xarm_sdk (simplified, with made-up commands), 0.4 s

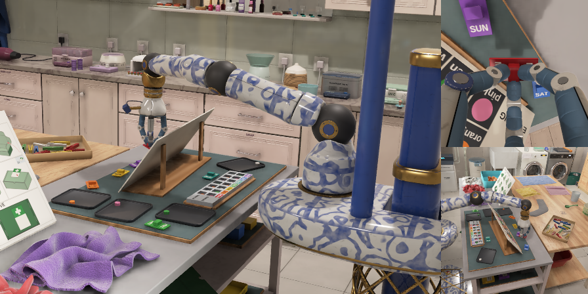R 689 -157 75, 2 0 -100, 41 -91 1, 10, tips 0 -15 146, 11 7 146, -11 5 146. Base. Camera -315 1576 608, 39 -88 -26, -91 -41 4
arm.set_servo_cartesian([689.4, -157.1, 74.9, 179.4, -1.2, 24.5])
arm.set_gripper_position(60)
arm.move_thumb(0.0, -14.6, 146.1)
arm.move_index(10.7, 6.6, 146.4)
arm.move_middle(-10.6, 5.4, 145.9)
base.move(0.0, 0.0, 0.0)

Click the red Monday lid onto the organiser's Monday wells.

arm.set_servo_cartesian([636.6, -141.7, 161.4, 179.6, -1.1, 30.9])
arm.set_gripper_position(40)
arm.move_thumb(0.0, 5.1, 134.5)
arm.move_index(-12.9, -8.8, 127.9)
arm.move_middle(12.9, -7.1, 128.4)
base.move(0.0, 0.2, 0.0)
